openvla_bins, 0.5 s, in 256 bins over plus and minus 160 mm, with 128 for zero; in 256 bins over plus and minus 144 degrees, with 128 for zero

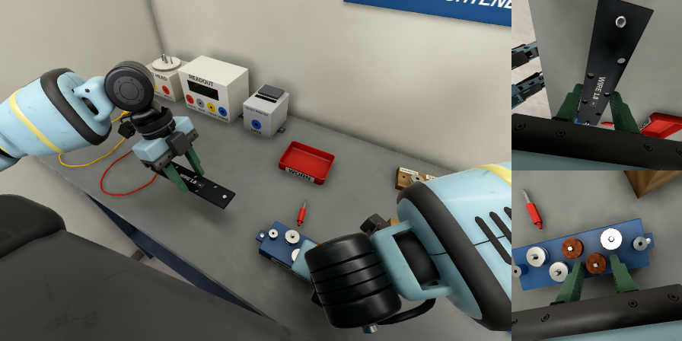R 128 187 416, 18 39 90, 85 40 -34, 40. L -142 17 503, 29 75 60, 51 -65 56, 43. Base. Camera 484, 0 -65 -76

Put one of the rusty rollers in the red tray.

128 128 128 128 128 128 42 128 128 128 128 128 128 72 128 128 128
